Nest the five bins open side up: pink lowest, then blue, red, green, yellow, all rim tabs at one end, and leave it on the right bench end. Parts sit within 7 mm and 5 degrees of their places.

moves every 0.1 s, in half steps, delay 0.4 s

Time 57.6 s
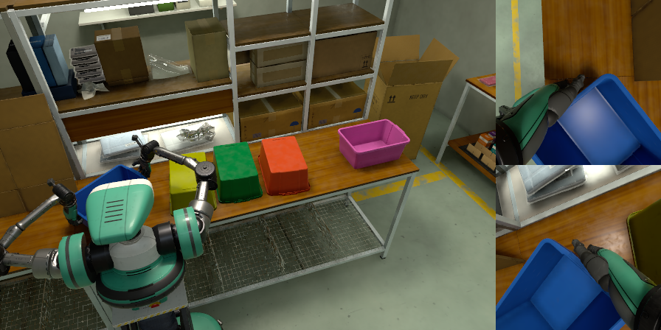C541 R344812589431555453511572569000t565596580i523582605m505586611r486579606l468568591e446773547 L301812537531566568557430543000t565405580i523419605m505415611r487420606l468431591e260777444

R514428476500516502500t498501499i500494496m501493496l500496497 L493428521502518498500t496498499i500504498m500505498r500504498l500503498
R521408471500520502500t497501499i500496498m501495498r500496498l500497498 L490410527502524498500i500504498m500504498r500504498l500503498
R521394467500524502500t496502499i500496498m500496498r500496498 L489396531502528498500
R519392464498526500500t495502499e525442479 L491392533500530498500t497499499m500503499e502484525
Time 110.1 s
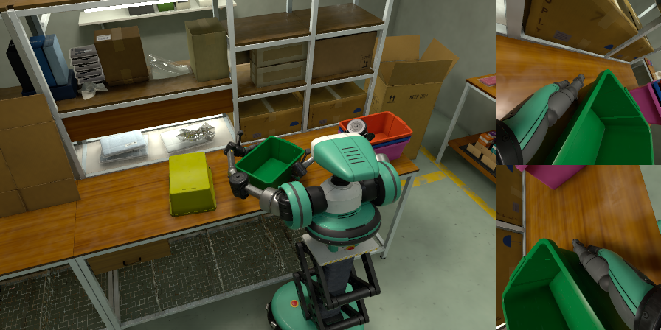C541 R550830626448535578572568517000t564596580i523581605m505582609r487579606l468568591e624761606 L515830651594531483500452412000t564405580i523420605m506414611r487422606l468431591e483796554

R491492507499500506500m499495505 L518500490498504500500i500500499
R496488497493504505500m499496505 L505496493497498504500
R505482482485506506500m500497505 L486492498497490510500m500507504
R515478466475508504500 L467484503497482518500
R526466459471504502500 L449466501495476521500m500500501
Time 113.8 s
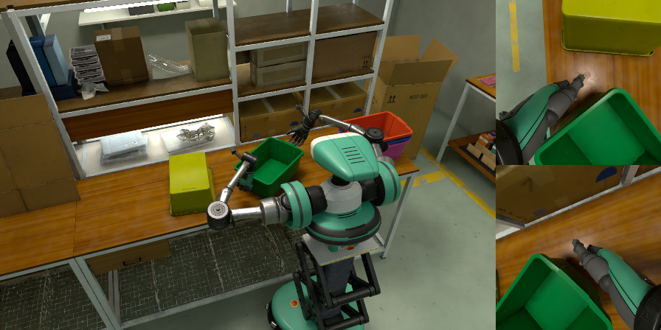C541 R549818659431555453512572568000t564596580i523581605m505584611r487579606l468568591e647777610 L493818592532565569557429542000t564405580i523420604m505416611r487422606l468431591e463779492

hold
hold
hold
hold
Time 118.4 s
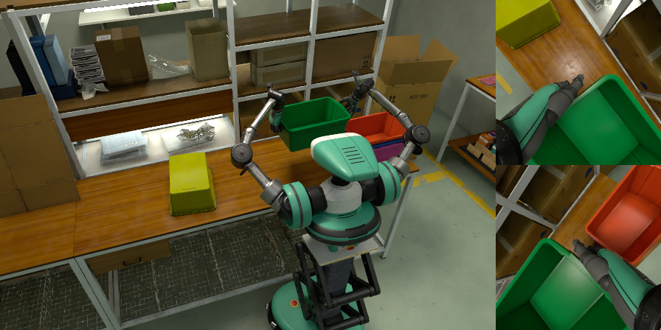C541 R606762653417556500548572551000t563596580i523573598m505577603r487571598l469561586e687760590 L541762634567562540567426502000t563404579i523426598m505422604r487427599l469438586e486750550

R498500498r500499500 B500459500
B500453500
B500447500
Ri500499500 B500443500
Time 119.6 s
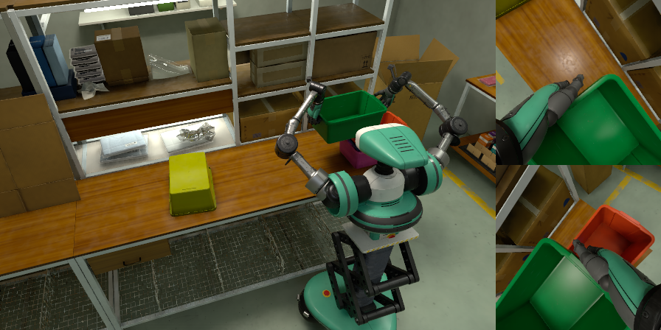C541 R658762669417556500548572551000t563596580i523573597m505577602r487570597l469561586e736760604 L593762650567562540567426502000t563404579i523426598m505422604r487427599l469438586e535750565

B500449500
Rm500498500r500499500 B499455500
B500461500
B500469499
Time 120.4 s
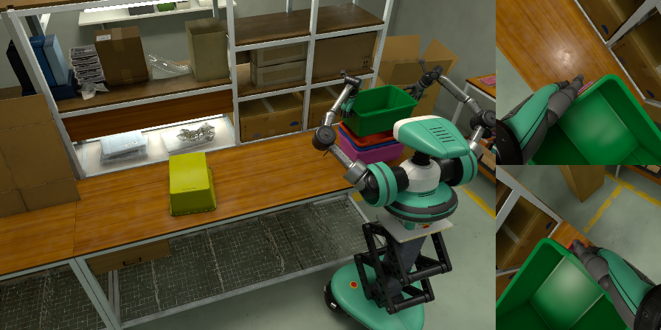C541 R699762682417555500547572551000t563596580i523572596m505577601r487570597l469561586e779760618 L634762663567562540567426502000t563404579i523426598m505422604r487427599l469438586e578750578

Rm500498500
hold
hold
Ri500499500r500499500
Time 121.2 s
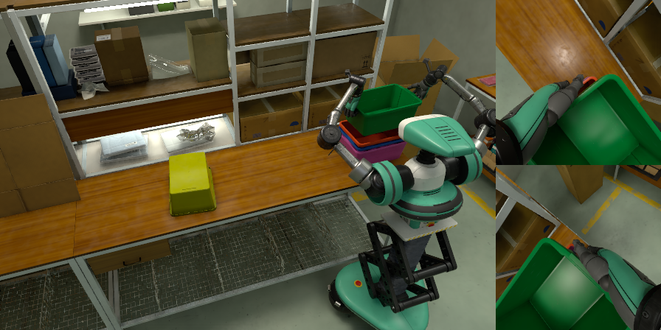C541 R704762683417556500548572551000t563596580i523572596m505576601r487570596l469561586e786760620 L639762664567562540567426502000t563404579i523426598m505422604r487427599l469438586e585750580

hold
R488516498 L502514500t501500501i500501500
R482532501500498502500t501500500i500502504m500501504r500502504l500502502 L498532502502498498500i500499502m500499503r500499502l500498502
R484550500i500506507m500505508r500506507l499505504 L498550502i500495506m500496506r500496506l500495504
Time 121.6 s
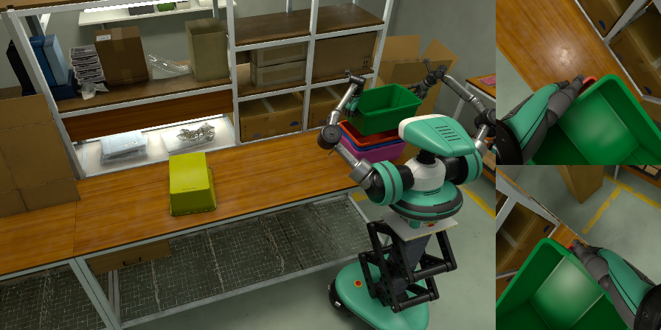C541 R704762683417556500548572551000t563596580i523572596m505576601r487570596l469561586e786760620 L639762664567562540567426502000t563404579i523426598m505422604r487427599l469438586e585750580

R488558498t501499500i500508508m500507509r500508509l499506504 L504558501i500496504m500497504r500497504l499494505
R493562495i500506506m500505507r499506507l499505503 L510562498500502500500i500497503m500498503r500498503l499495503
R495564493i500503503m500503505r499504505 L514562498i500498503m500499504r499499503
R495564493i500501502m500500504 L512562498i500498504r499499503l500499500
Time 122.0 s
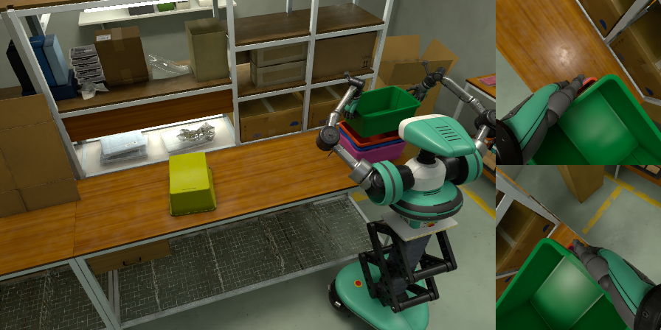C541 R703766684417555499547572551000t564596580i523573597m505578602r487571598l469562587e786761620 L638767665567562541567426503000t564404580i523425599m505420605r487426600l469437587e583751580

R495562495 L512562498r499501503
R493558495m500497502 L512560498m500502502
R493550495i500497500r500498500 L510550498i500502500m500503501r500503501
R493532495i500496499m501495501r501497500 L510532499i500503500m500504501
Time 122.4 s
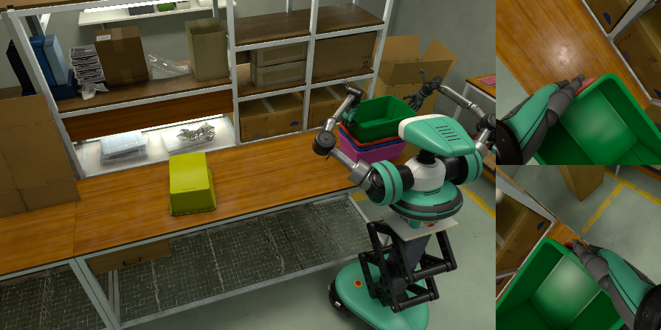C541 R703779684417555499547572551000t564595580i523583605m505587611r487581606l468568591e789766618 L638779664567562541567426502000t564404580i523418604m505414610r487420606l468431591e579757578

Ri500496499m501494501 Lm500505500r501504500l500502499
R490502497i500496499r501496499 Li500503499r501504499
Ri500496499m500494501 Li500503499m500505500r501504499
Ri500496498m500494501 Li500503499m499505500r501504499l500502499
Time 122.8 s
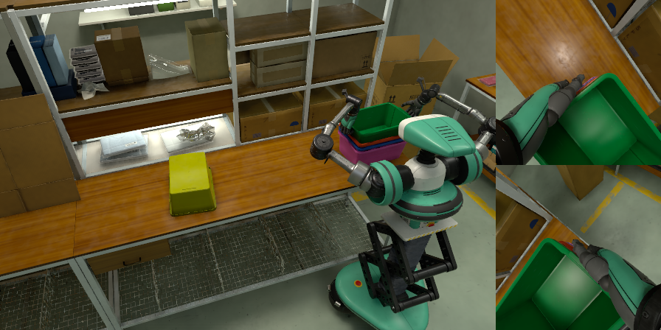C541 R704790684417556499548572551000t565595580i523583606m505588612r486581607l468568591e792770617 L639790664567562541567426502000t564404580i523417606m505413612r486419607l468430592e577762578

Rm500494501r500497499 L510498499i500503499m499505500r500504499
R491498495m500494501 L508498499i500503499m499505500r500504499
R498498498m499494501 L503498496m500505500
R506498501r500498500 L493498495m500505500
R514500504r500500501 L487498492
R521498507m500497500r500501500 L479498491i500499500l501500500
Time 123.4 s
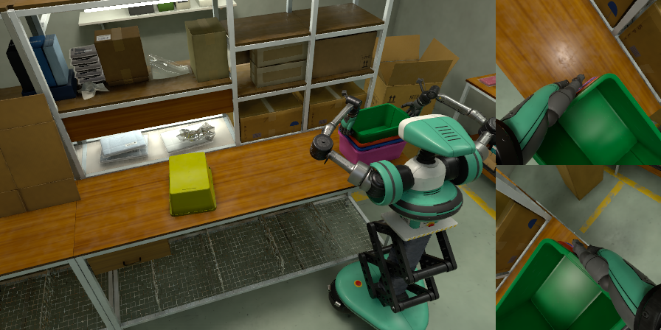C541 R704791684417556499548572551000t565595580i523580605m505585611r487578606l468568591e793771616 L638791664567563540568426503000t564404580i523419605m505415611r487421606l468432591e577762578

R529496508i501500500m500501499r500502500 L471496490m500498500r500498500
R533492509i500501500m500503499 L467492489i500499500m500497500l500499501e485498476
R533472509m500504499e505490493 L469472489m500497500e493490481
R525446508i500501500 L471448490e496484485
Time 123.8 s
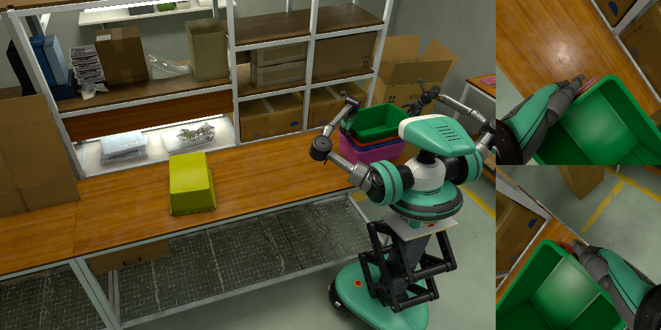C541 R705791684417555499547572551000t565595580i523578604m504580612r487576606l468568591e793771616 L637791663567562540567426502000t564404580i523421605m504419611r487424605l468433590e575763576

R502422498502500500500 L475422490502500500500e502474488
R476416486 L475416490504502501500
R442436471506502501500 L464436486508504501500
R415468457508504503500 L446468482512506500500
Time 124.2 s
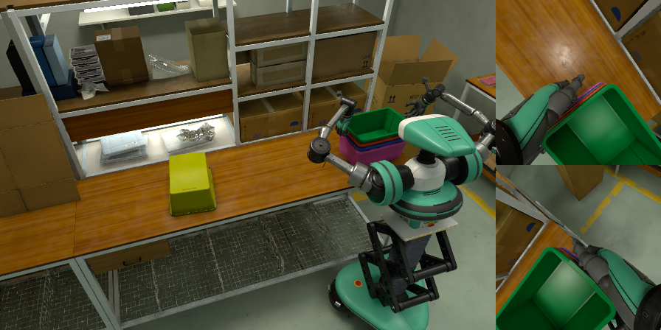C541 R711789686416555499546572551000t565595580i523579604m504583611r487578606l468568591e795771614 L631789661568562540567426502000t564404580i523420605m504417611r487422605l469432591e573762573

R400492449507506505500e480482515 L435492478516506500500
R396498448507506505500e475476517 L433498476516508500500
R398500449507504505500 L437500474516508500500
R400502451510504503500 L439500475516508500500
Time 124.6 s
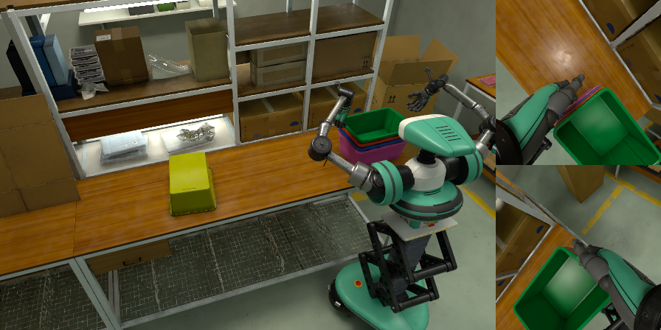C541 R707773684416554500547572552000t565595580i523580604m504584611r487578606l468568591e791766617 L625774659568561542567426499000t564404580i523420605m504417611r487422605l468432591e573758570

R400500451510504503500 L437502476516506500500
R400500451509504505500 L435500476514506500500
R400500451507504505500e437466527 L437500474514508500500
R398502452507504505500 L437500472516508500500
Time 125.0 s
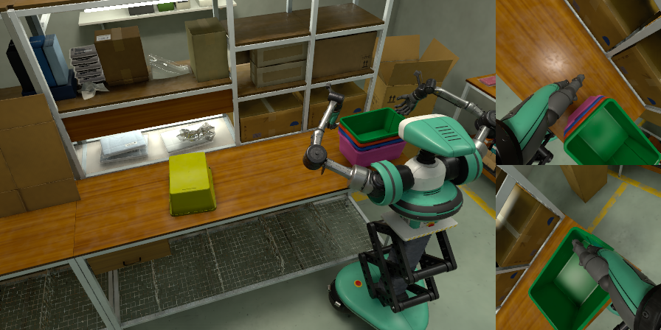C541 R687773674415552507547570554000t565595580i523580604m504584611r487578606l468568591e786762620 L612773655570556545567427487000t564404580i523420605m504417611r487422605l468432591e566763558

R398500452508504503500 L437502472516508500500
R398502452508504503500 L437500472516508500500
R400500453510506503500 L437502472516508500500
R402502455510506503500e406462506 L439500473516508500500
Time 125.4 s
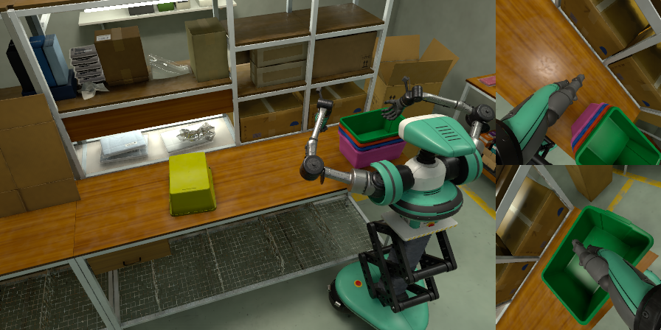C541 R666773664414549512546568557000t565595580i523580604m504584611r487578606l468568591e775756626 L599773650572551547566429476000t564404580i523420605m504417611r487422605l468432591e562768547

R413500461508504503500 L447502476512506500500
R432500470506502503500 L459500480510506499500
R462500482 L475500488
hold
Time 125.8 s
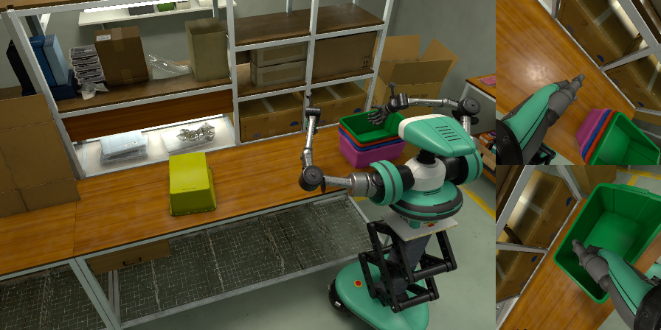C541 R645773655413546518547565560000t565595580i523580604m504584611r487578606l468568591e757749631 L587773644574546549565433464000t564404580i523420605m504417611r487422605l468432591e560773536

R502498500
hold
hold
hold
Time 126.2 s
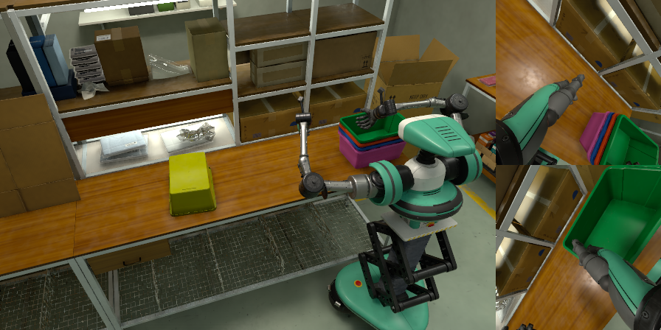C541 R631773648413544522547563561000t565595580i523580604m504584611r487578606l468568591e743744631 L577773640576542549563436457000t564404580i523420605m504417611r487422605l468432591e560776529

B500501500
B500504500
B500508500
B500512500
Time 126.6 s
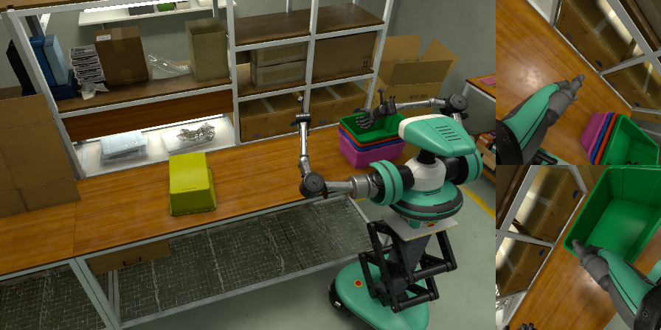C541 R631773648413544522547563561000t565595580i523580604m504584611r487578606l468568591e743744631 L578773640576543549564436457000t564404580i523420605m504417611r487422605l468432591e560776529

B500517500
B500521500
B500526500
B500530500
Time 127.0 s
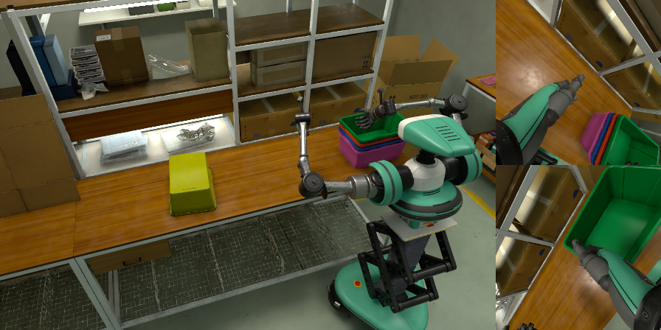C541 R630773648413543522547564561000t565595580i523580604m504584611r487578606l468568591e741744630 L577773640576543549564436457000t564404580i523420605m504417611r487422605l468432591e559776529

B500534500
B500537500
B500541500
B500544499
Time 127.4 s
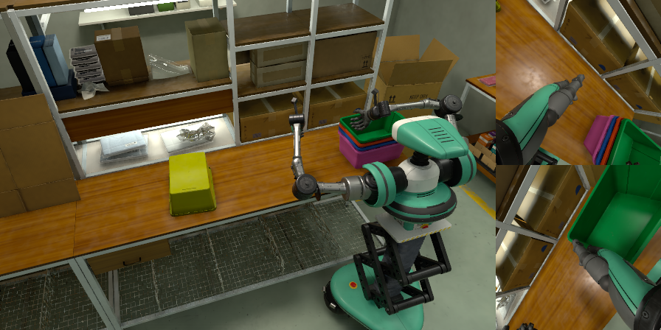C541 R622773646413544522547563561000t565595580i523580604m504584611r487578606l468568591e733744628 L569773637576543549564436457000t564404580i523420605m504417611r487422605l468432591e551776526

B500548499
B500551500
B500554500
B500556500
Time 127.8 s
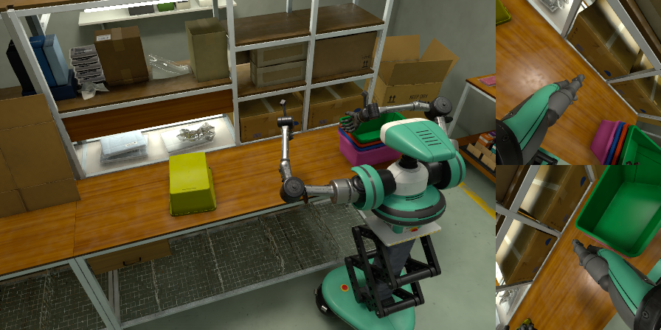C541 R607773641413543522547563561000t565595580i523580604m504584611r487578606l468568591e719744624 L554773633576543549564436457000t564404580i523420605m504417611r487422605l468432591e537776522

B500558500
B500560500
B500562500
B500563500
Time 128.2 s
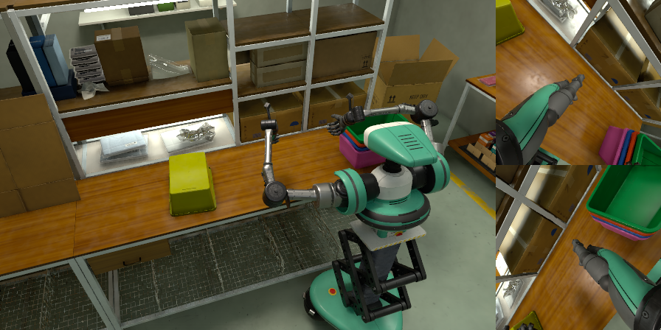C541 R591773636413544522547563561000t565595580i523580604m504584611r487578606l468568591e700744618 L538773628576543549564436457000t564404580i523420605m504417611r487422605l468432591e517776516

B500564500
B500565499
B500566499
B500566500
